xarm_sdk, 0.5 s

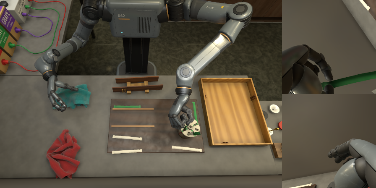R 524 -311 188, 36 81 -47, 92 -23 32, 96, tips 17 -13 122, 29 106 124, 6 107 125, -18 107 121. L 681 222 262, 75 52 -42, -54 84 8, 1, tips 17 -32 108, 25 -55 109, 6 -44 68, -13 -42 60. Base. Camera 843 26 945, -41 1 -91, -1 100 2
right.set_servo_cartesian([524.0, -310.8, 187.7, 146.0, -55.7, 105.2])
right.set_gripper_position(850)
right.move_thumb(16.8, -12.7, 121.9)
right.move_index(29.1, 106.0, 123.5)
right.move_middle(5.6, 107.0, 124.6)
right.move_ring(-18.0, 106.8, 121.1)
left.set_servo_cartesian([680.5, 222.2, 262.0, 169.7, 65.0, -156.6])
left.set_gripper_position(10)
left.move_thumb(17.1, -32.0, 107.8)
left.move_index(24.7, -55.4, 109.2)
left.move_middle(5.6, -43.9, 67.8)
left.move_ring(-13.4, -41.6, 60.5)
base.move(0.0, 0.0, 0.0)

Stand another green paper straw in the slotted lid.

right.set_servo_cartesian([524.0, -310.7, 187.9, 146.0, -55.7, 105.2])
left.set_servo_cartesian([682.7, 224.2, 252.8, 172.0, 64.8, -154.5])
left.set_gripper_position(0)
left.move_thumb(17.7, -35.5, 106.0)
left.move_index(24.7, -52.6, 107.8)
left.move_middle(5.6, -44.7, 67.3)
left.move_ring(-13.3, -41.5, 59.8)
